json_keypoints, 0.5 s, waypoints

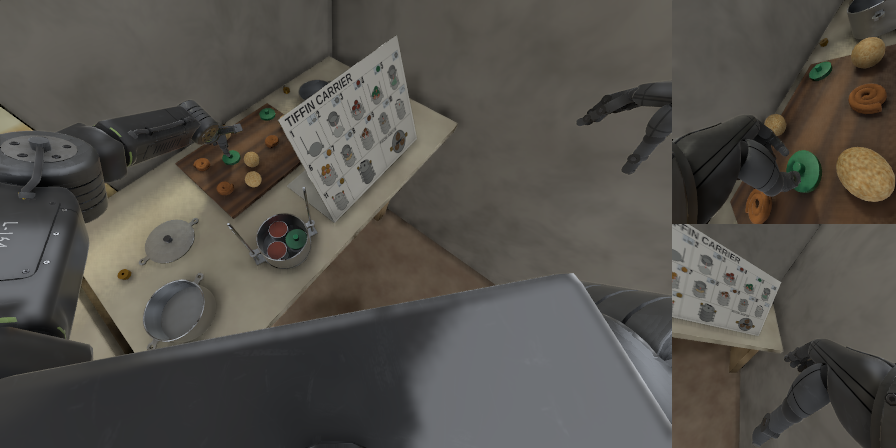R 322 -467 336, 0 0 -100, 100 0 0, 81, tips 13 -11 103, 18 89 104, 3 90 105, -11 90 102, -24 88 86. L 704 217 56, 0 0 -100, -98 -17 0, 13, tips 12 -21 104, 13 -58 105, 5 -36 62, -8 -34 56, -18 -33 50. Base. Camera 115 -12 614, 45 -8 -89, -17 -98 0
{"right": {"points": [321.8, -466.9, 456.3, 271.2, -466.7, 336.4, 371.8, -466.7, 336.1], "thumb": [12.6, -10.5, 103.2], "index": [17.8, 89.0, 104.3], "middle": [3.3, 89.6, 105.3], "ring": [-10.6, 89.9, 102.2], "little": [-23.7, 87.8, 85.8]}, "left": {"points": [704.1, 217.5, 176.5, 687.5, 214.3, 56.5, 720.1, 220.1, 56.4], "thumb": [12.4, -21.3, 104.2], "index": [12.8, -57.7, 105.1], "middle": [5.0, -36.4, 62.5], "ring": [-8.3, -33.5, 55.7], "little": [-18.1, -33.0, 50.4]}, "base": [0.0, 0.0, 0.000]}

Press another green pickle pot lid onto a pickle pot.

{"right": {"points": [322.0, -466.8, 456.2, 271.5, -466.7, 336.2, 372.1, -466.7, 336.1]}, "left": {"points": [703.4, 217.1, 156.1, 687.6, 214.6, 36.0, 720.4, 220.7, 36.2], "thumb": [12.3, -21.2, 104.4], "index": [12.8, -57.4, 105.0], "middle": [4.7, -36.4, 62.0], "ring": [-8.4, -33.9, 55.5], "little": [-17.8, -33.1, 50.1]}, "base": [0.1, 0.0, 0.000]}
